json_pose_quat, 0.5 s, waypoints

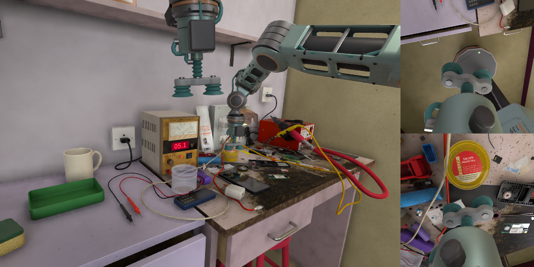R 576 -545 64, 0 -1 -100, -67 -75 1, 40. L 454 -60 286, -1 -14 -99, -74 -67 10, 40. Camera 279 229 298, 49 -84 -21, -86 -51 4
{"right": {"position": [0.576, -0.545, 0.064], "rotation": [0.005, 0.934, -0.357, 0.000], "gripper": 0.040}, "left": {"position": [0.454, -0.060, 0.286], "rotation": [0.066, 0.912, -0.404, 0.026], "gripper": 0.040}}

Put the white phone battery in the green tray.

{"right": {"position": [0.571, -0.530, 0.063], "rotation": [0.005, 0.987, -0.158, -0.002]}}
